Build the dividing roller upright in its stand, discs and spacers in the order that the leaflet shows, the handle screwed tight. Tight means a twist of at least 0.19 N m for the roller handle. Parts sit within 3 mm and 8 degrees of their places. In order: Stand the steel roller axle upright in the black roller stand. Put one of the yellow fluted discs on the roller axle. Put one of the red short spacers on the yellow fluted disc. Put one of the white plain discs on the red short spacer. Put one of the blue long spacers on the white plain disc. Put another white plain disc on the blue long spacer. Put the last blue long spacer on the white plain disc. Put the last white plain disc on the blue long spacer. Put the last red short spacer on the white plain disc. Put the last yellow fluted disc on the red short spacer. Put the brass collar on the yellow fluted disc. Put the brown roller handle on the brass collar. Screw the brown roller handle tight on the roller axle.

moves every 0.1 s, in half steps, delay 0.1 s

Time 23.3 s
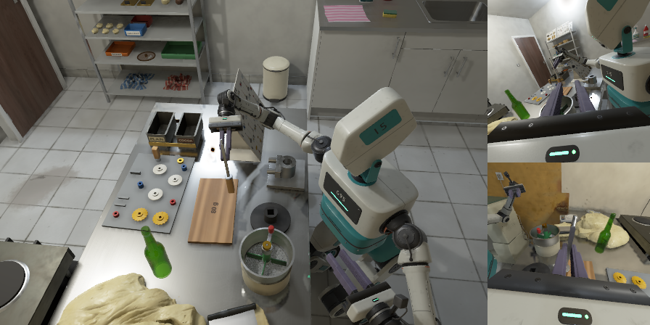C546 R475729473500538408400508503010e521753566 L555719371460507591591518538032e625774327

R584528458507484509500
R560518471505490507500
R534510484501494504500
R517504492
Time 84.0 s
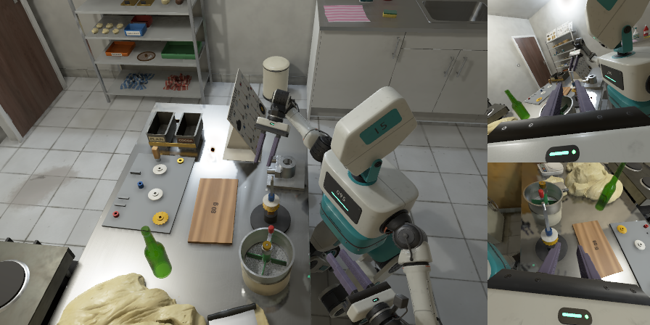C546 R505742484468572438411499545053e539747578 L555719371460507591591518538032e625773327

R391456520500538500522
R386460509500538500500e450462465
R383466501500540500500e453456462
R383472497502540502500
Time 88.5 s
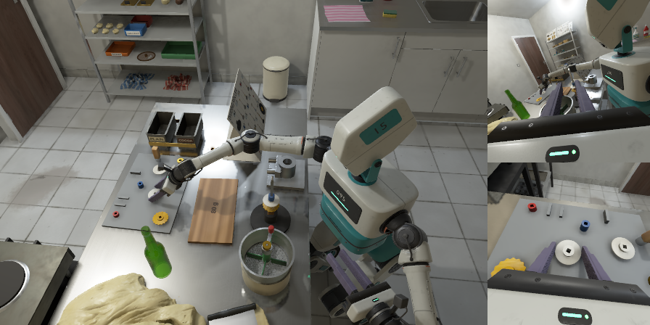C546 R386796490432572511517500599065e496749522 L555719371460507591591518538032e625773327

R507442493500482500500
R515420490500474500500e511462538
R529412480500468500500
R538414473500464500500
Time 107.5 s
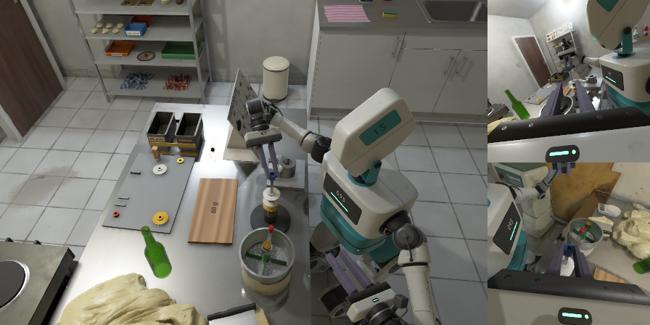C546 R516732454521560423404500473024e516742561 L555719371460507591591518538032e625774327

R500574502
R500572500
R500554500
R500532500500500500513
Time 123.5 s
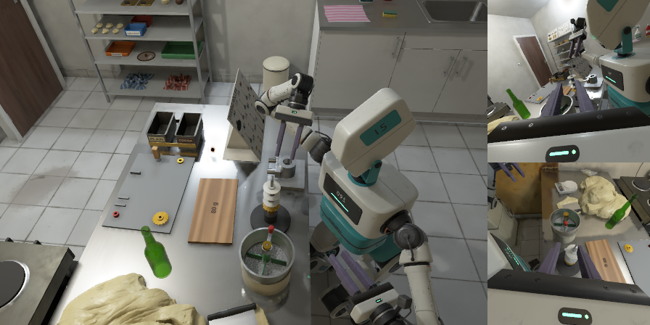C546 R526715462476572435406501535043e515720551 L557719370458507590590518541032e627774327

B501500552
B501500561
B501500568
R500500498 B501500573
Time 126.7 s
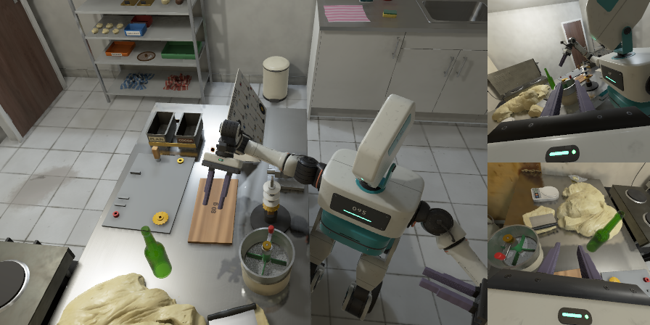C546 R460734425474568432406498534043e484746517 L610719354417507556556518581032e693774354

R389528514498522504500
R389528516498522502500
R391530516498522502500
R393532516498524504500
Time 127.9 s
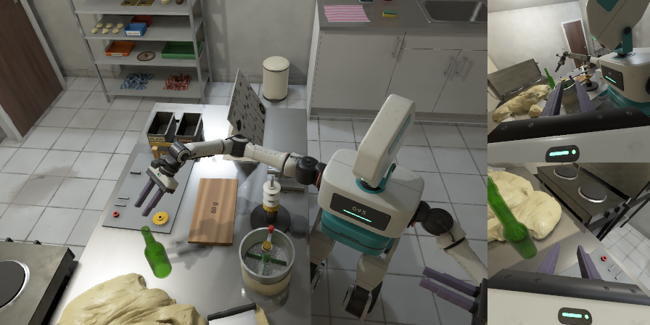C546 R390758439440564452436498577043e482748514 L610719354417507556556518581032e693774354

R410554541498530504500
R414556545498530504500e491500475
R419560550496530503500e491498477 Le502498500
R424564555496532503500
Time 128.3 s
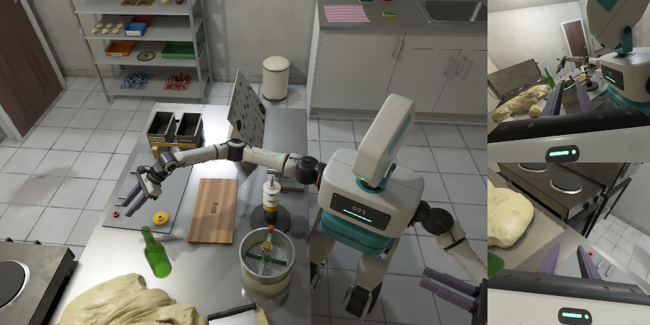C546 R370771449430563465454498589043e480749509 L610719354417507556556518581032e693773354

R437562554496532503500
R449560552498528504500
R467544538498520504500
R483526520498512502500
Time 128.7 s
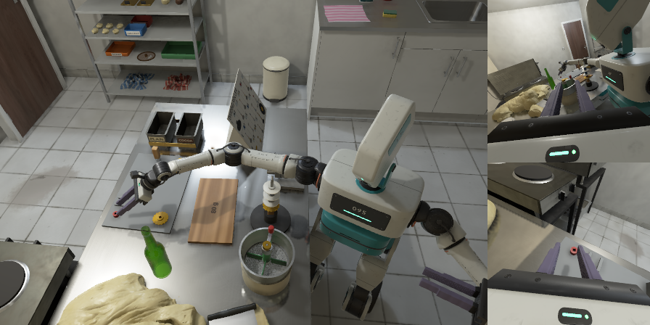C546 R357784461423561480474499597043e478750504 L610719354417507556556518581032e693773354

R493512509
R495506505500504500500
hold
hold
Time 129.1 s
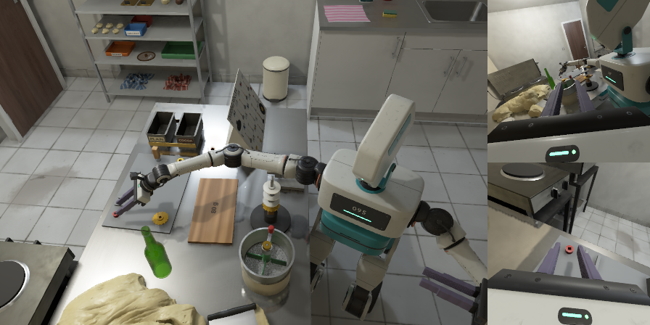C546 R355787463422560483479500598043e478751503 L610719354417507556556518581032e693773354

hold
R498500502500502500500
R494500503500504500500
R493500505500504500500
R496500503500504500500
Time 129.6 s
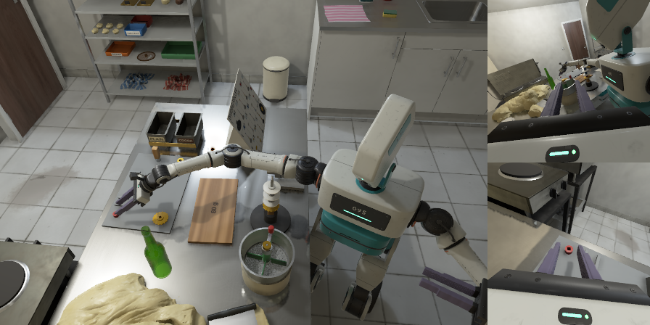C546 R355787464422560484480500598043e477751502 L610719354417507556556518581032e693773354

R496500501
hold
hold
R500500502
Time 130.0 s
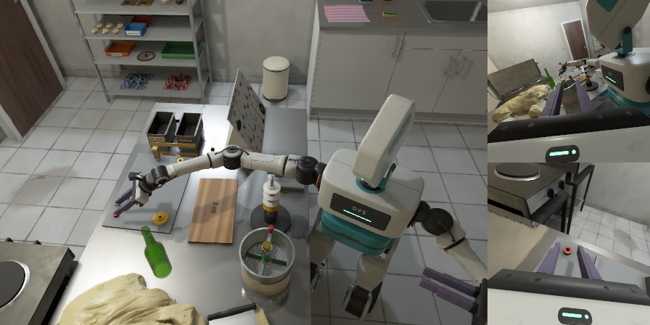C546 R354787464422560486482500598043e477751501 L610719354417507556556518581032e693773354

hold
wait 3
R496508499
R490518499
R483530494
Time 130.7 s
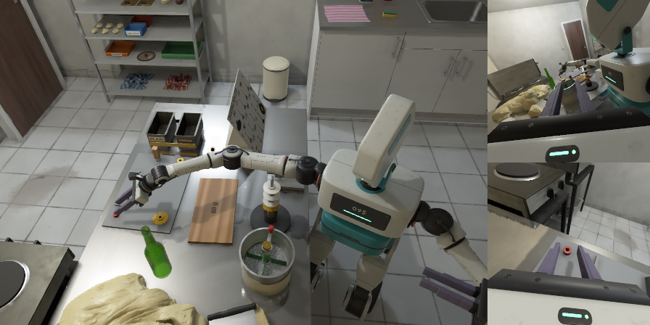C546 R353787465421560486482500598043e477751500 L610719354417507556556518581032e693773354

R479538493
R480532495
R486522498
R494510499
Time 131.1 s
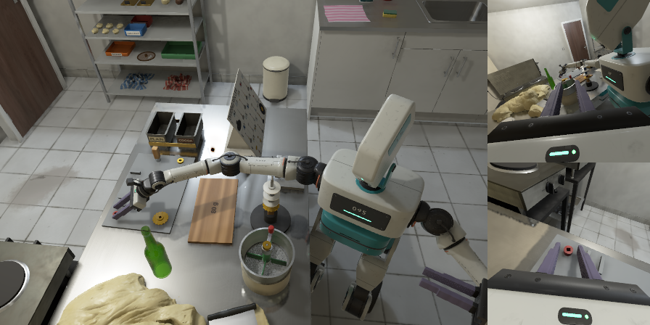C546 R349794463422560485482500598043e475753492 L610719354417507556556518581032e693773354

R498504500
hold
R500500500500500500460
R500500500500500500460
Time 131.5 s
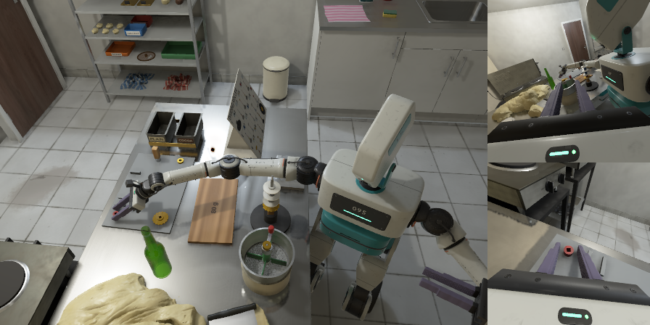C546 R349796463421560486482500598043e475754490 L610719354417507556556518581032e693773354

R500500500500500500460
hold
R500500500500500500476
hold
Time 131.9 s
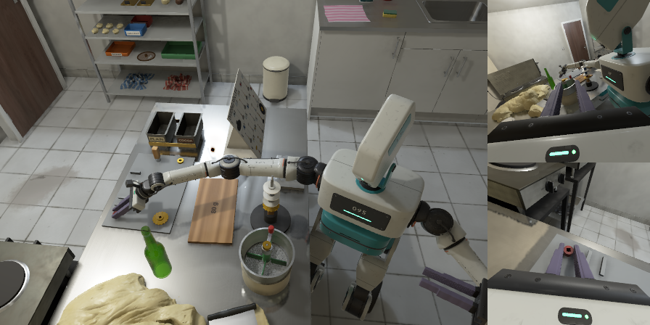C546 R349796463421560486482500598024e475754490 L610719354417507556556518581032e693773354

R500492500
R502480500
R508458501
R516434502
R524414503
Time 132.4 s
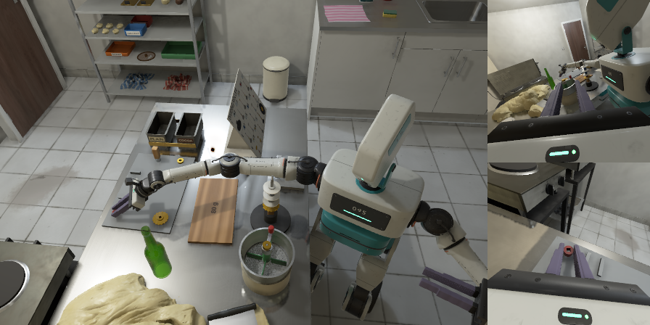C546 R349791463421560486482500598024e475752492 L610719354417507556556518581032e693773354

R532406502
R536402503
R538402503
R540404501
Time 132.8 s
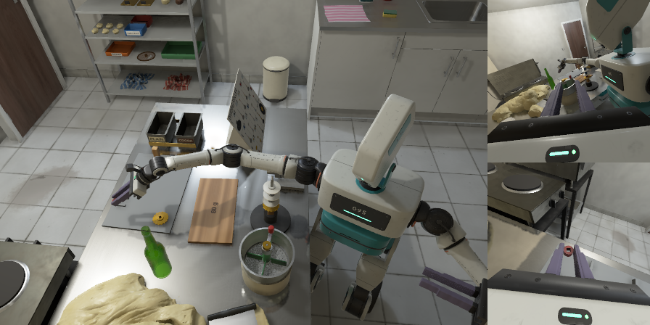C546 R356771464421560486482500598024e477747501 L610719354417507556556518581032e693773354

R540404501
R540404501
R540404501
R540404501e501468492
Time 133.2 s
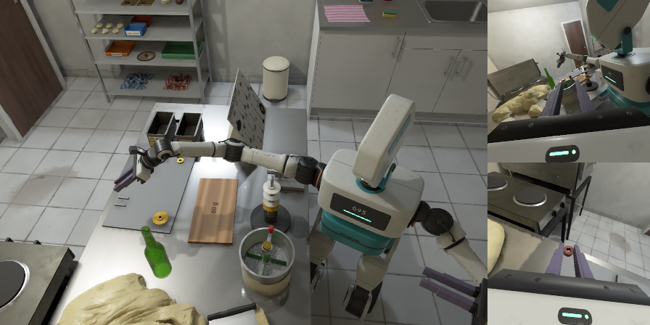C546 R365750465421560485482500598024e478744503 L610719354417507556556518581032e693773354

R542404499
R542404501
R540404501
R540404501500500500500
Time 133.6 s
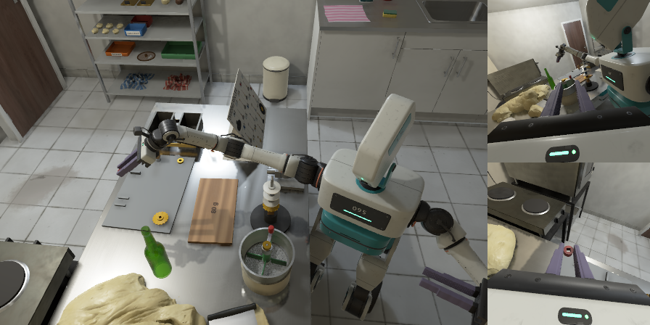C546 R374729465422560485481500598024e478737501 L610719354417507556556518581032e693773354

R542404501
R540408501
R538414501
R530430502
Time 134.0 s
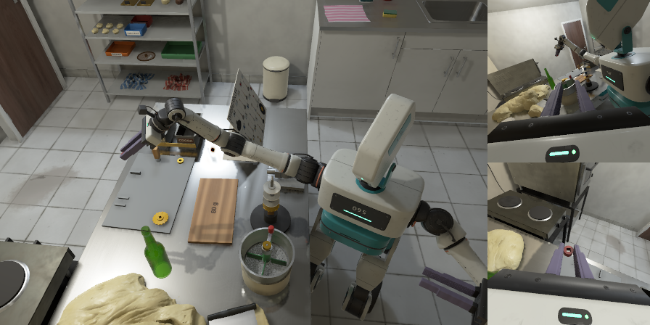C546 R383708466422560485481500598024e480725494 L610719354417507556556518581032e693773354

R520452501
R510474499
hold
hold
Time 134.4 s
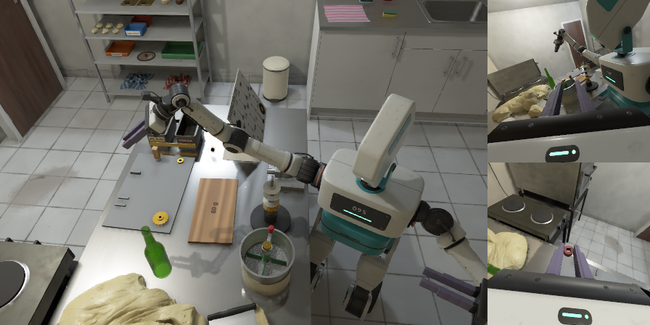C546 R388696466422560485481500598024e482717490 L610719354417507556556518581032e694773354

hold
hold
B500500499
B500500492
B500500480
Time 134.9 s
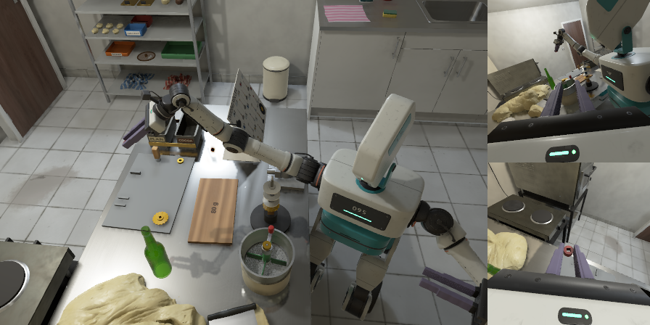C546 R388696466421560485482500598024e482717490 L610719354417507556556518581032e693773354

R499500504 B500500466
L498500502 B500500453
R499500504 B500500443
B500500435
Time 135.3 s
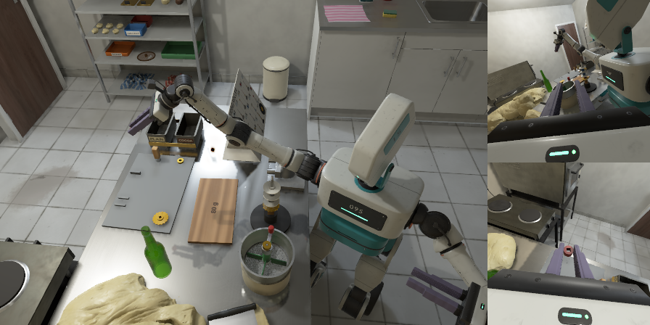C546 R390696488420560493491500600024e486717502 L600719355423507564564518575032e683773347

R500500502 L498500500 B500500429
B500500427
R502500502 B500500428
B500500431
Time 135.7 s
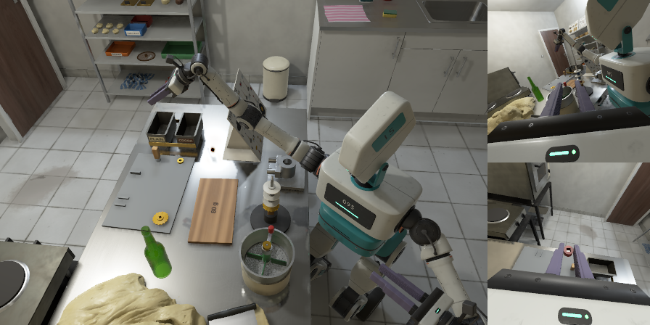C546 R401696534421560509512500599024e498717527 L578719359438507578578518560032e657773334

R500500500 B500500438
B500500447
R498500498 B500500458
L502500498 B500500471
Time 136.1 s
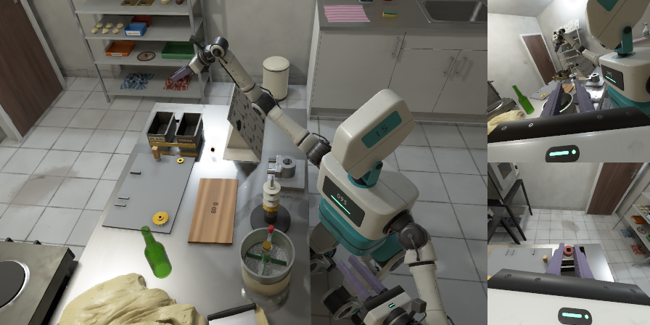C546 R419696573424560524531500595024e513717548 L559719367454507589588518544032e632773327

R499500496 B500500486
R499500494 L502500498
R499500496
hold
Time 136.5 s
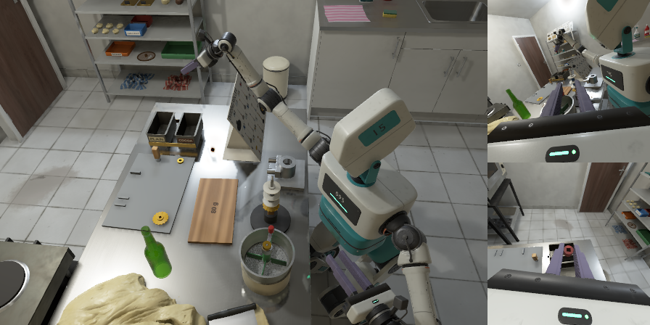C546 R425696582425560529536500593024e518717553 L554719370459507591590518539032e625773326

hold
hold
R500500498
R504502486500496500500
R508504469500488500500
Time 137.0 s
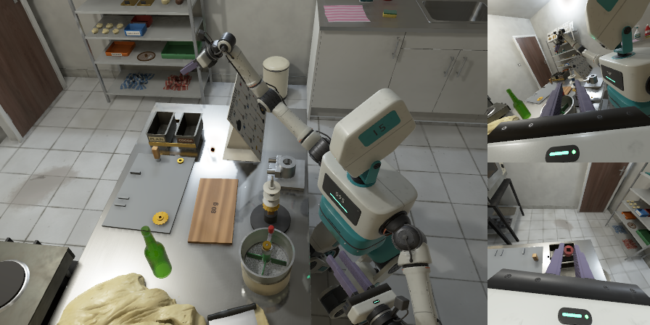C546 R425696582425560529536500593024e517717553 L555719370459507591590518539032e626773326

R513508443500478500500
R519514418500470500500
R523518402500464498500
R526520394498462498500
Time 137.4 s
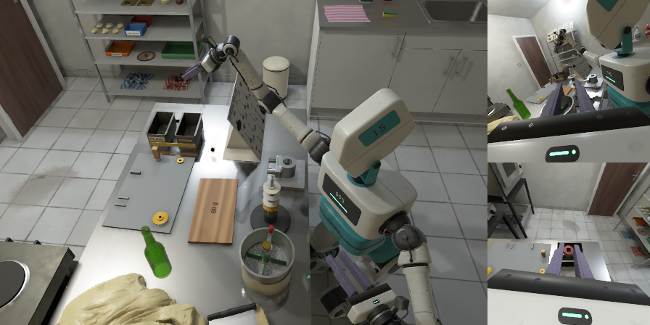C546 R428698570422559518522499598024e518723557 L555719370459507591590518539032e626773326

R528520391498460498500
R530522391498460498500
R530520391498460498500
R530520391498460498500
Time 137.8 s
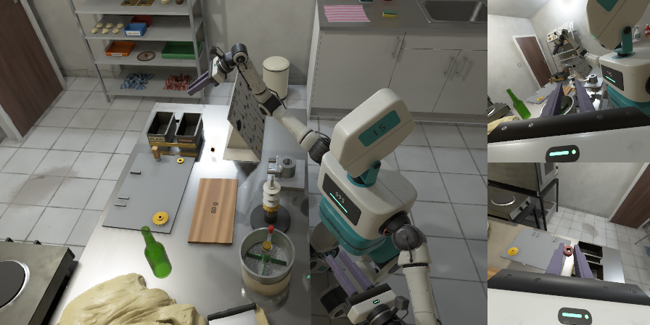C546 R434702547420560496494499600024e519730561 L555719370459507591590518539032e626773326

R530522391498460498500
R530522391498460500500
R534520391498458500500e507510509
R540520394498458498500e505508507
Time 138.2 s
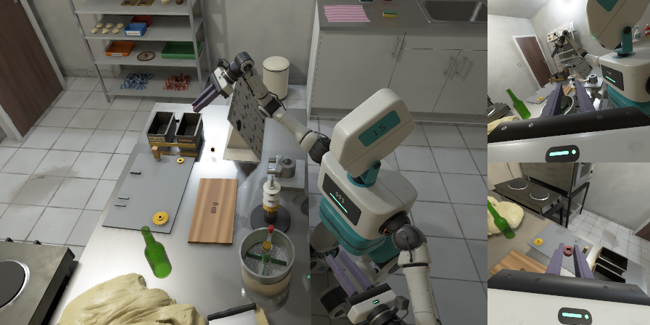C546 R441707524425560473466499594024e519734563 L555719370459507591590518539032e626773326

R548518397498460500500
R551520400500460500500
R559520405500460500500
R565520405498460498500
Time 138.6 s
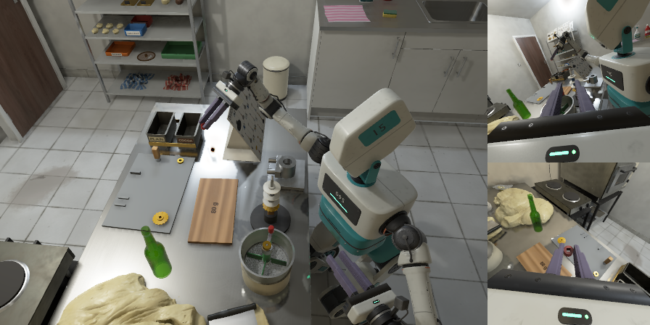C546 R452712502436560452440499580024e520736564 L555719370459507591590518539032e626773326

R574522411498460498500
R581522416500460500500
R589520423500462500500
R594518427498462498500
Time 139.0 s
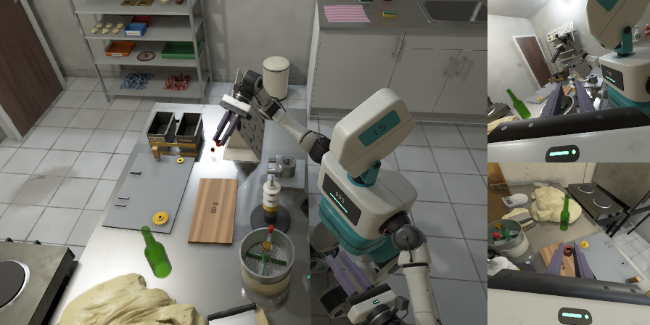C546 R468716483452560436420499559024e519738564 L555719370459507591590518539032e626773326

R599518436498464498500
R602518445500466500500
R605516451500468500500e507502507
R608516457498470498500e509500507
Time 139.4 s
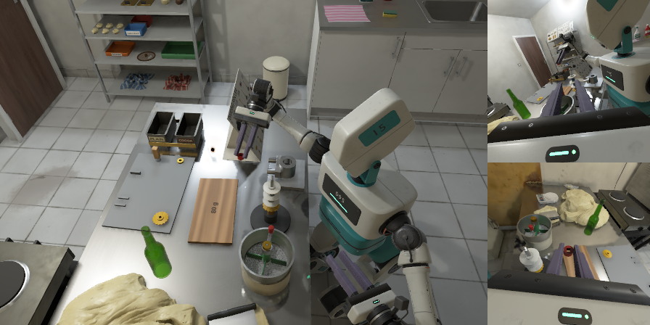C546 R489721469470560426407499537024e520739565 L555719370459507591590518539032e626773326

R605514467498474498500e509500507
R594512474500476500500
R569508483500482500500
R541504491500490498500
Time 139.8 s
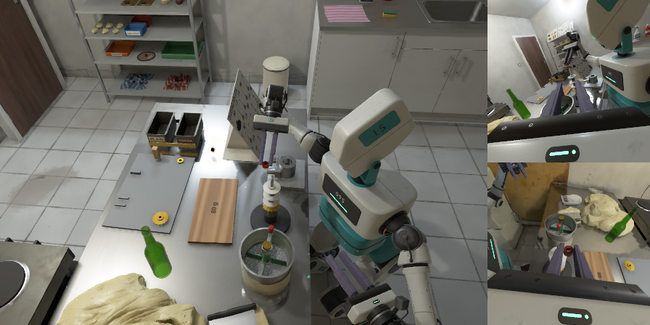C546 R512724462485560422402499518024e522739566 L555719370459507591590518539032e626773326

R521500497
R510500497498498500500
hold
hold
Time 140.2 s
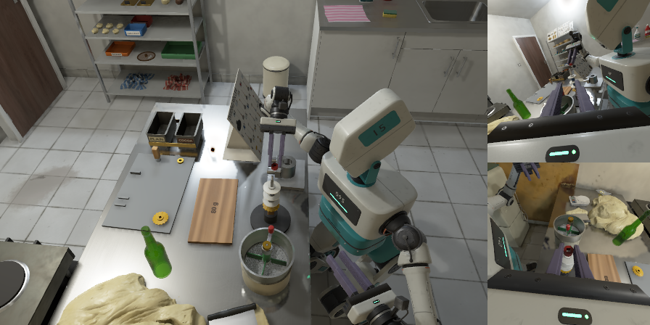C546 R518725461489560421401500514024e522739566 L555719370459507591590518539032e626773326

hold
hold
hold
R497500492
R492500481502498500500
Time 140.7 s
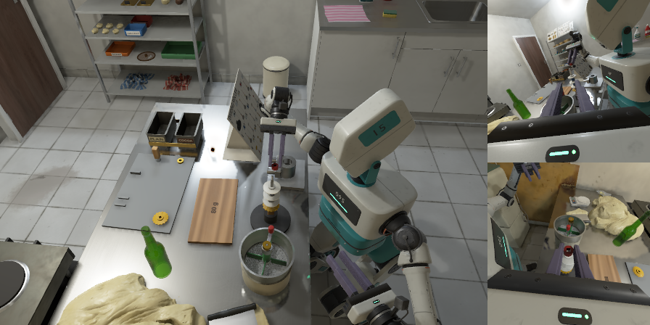C546 R518725461489560421401500513024e522739566 L555719370459507591590518539032e626773326

R488502470
R486504468
R491508479
R495512491
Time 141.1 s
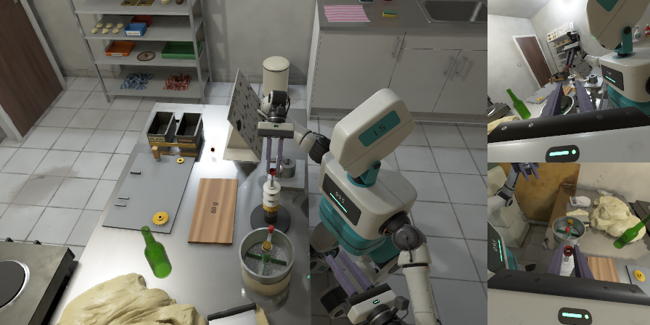C546 R516725455490561421401500512024e518737562 L555719370459507591590518539032e626773326

R500514498
R500516500
R500514500
R500512500
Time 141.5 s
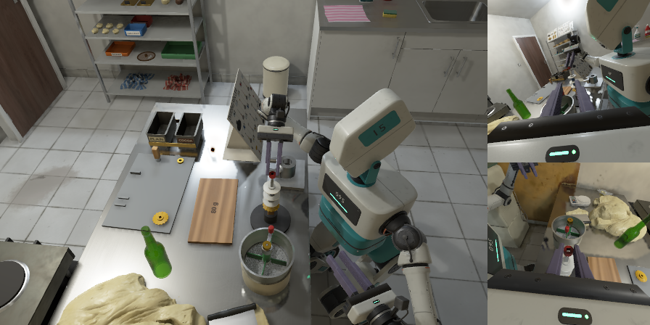C546 R515729454490560421401500513024e518738563 L555719370459507591590518539032e626773326

hold
hold
hold
R500512500
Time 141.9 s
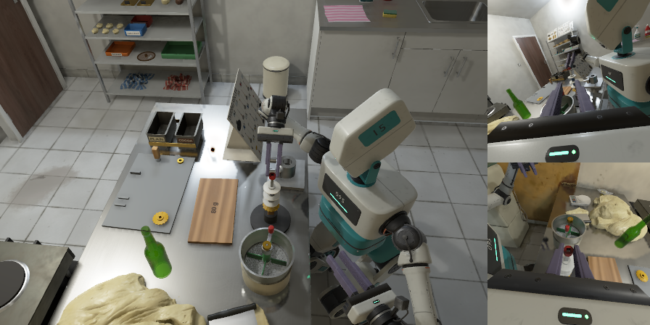C546 R515730454490560421401500513024e519739564 L555719370459507591590518539032e626773326

R500524500
R500540500
R500550500
R500544500
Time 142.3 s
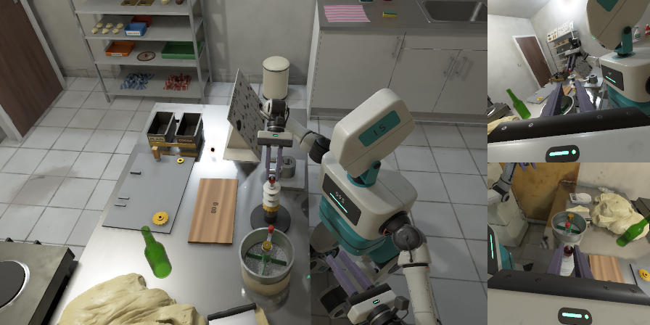C546 R515736454490560421401500513024e521741566 L555719370459507591590518539032e626773326

R502530500500498500513
R502516500
R500504502500500500500
R500500500
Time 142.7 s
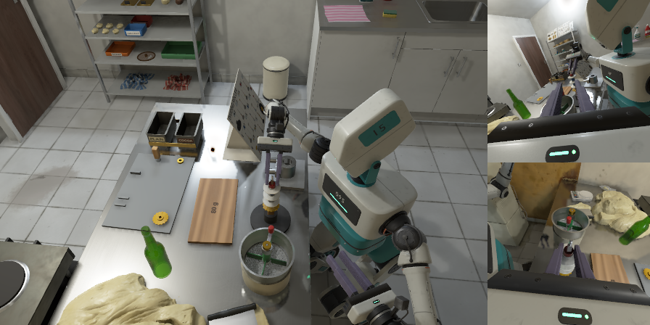C546 R516742454490560421401500512036e525744569 L555719370459507591590518539032e626773326

hold
hold
hold
R500494514
R500488530
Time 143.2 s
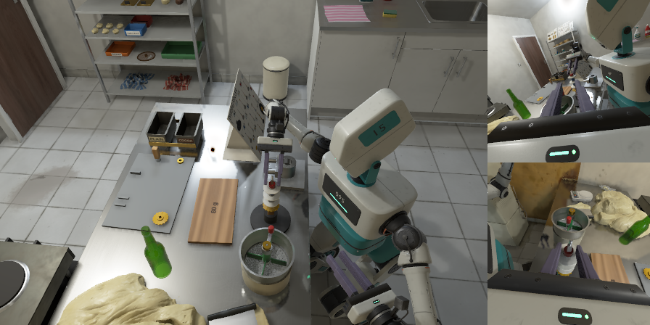C546 R516742454490560421401500512037e525744569 L555719370459507591590518539032e626773326

R499476554500502500500
R491466573500506500500
R469462581500512498500
R444466577502520496540
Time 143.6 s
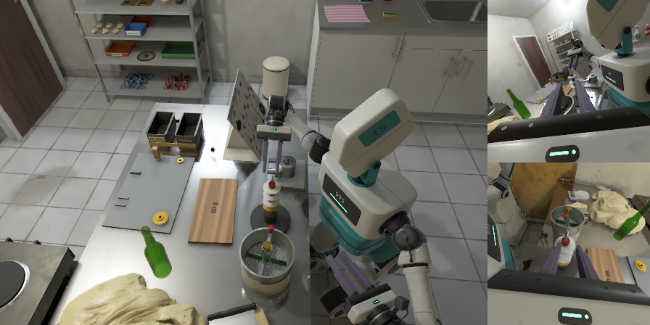C546 R514736467487560421401500515037e532746574 L555719370459507591590518539032e626773326

R418474560504526497540
R398480537502530498540
R387488516502532498540
R385496501504534497526
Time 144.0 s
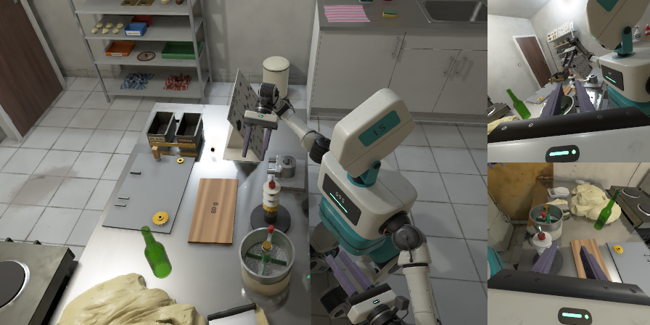C546 R495730478474561425406502534070e533746575 L555719370459507591590518539032e626773326

R384502489504534497500e452480466
R385504481502534498500
R386506477502532500500
R386512473502532498500
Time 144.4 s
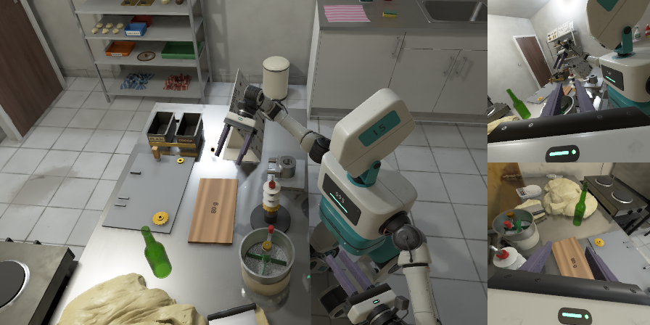C546 R471730476459564435417503555085e522742567 L555719370459507591590518539032e626773326

R388518474502534498500
R392522474502534498500
R394532474502536498500
R397540473502538498500
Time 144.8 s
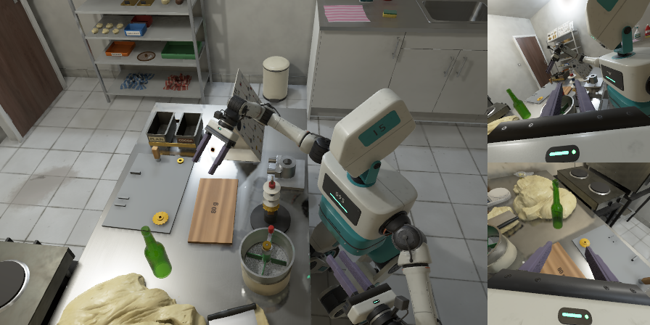C546 R447735470447567448432504574085e512739556 L555719370459507591590518539032e626773326

R401548473502538500500
R406558476502536500500e468500450
R414568477502536498500e470500448
R420574478502538498500
